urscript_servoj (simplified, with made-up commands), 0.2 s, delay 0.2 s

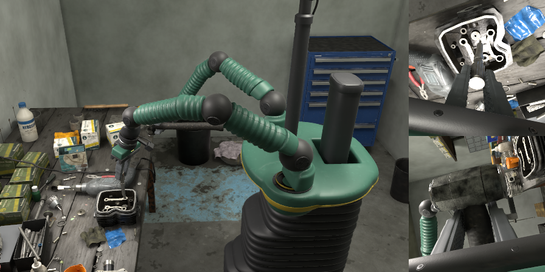R joints 45 61 12 87 69 91 123, 545 -247 250, 36 93 0, 0 0 -100, 33. L joints 8 51 37 70 -32 51 1, 664 48 213, 26 -12 -96, 49 87 2, 20. Torso joints 696. Base. Camera 402 1268 1048, -3 -87 -49, -100 4 0
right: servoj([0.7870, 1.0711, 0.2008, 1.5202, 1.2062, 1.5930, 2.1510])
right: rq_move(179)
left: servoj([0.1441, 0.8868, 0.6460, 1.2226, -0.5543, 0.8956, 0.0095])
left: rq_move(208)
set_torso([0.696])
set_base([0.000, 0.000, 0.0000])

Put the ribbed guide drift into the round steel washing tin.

right: servoj([0.7884, 1.0647, 0.2011, 1.5276, 1.2076, 1.5941, 2.1466])
right: rq_move(253)
left: servoj([0.3472, 0.7452, 0.7674, 1.3842, -0.5331, 0.9162, -0.3346])
left: rq_move(255)
set_base([0.000, 0.000, -0.0001])
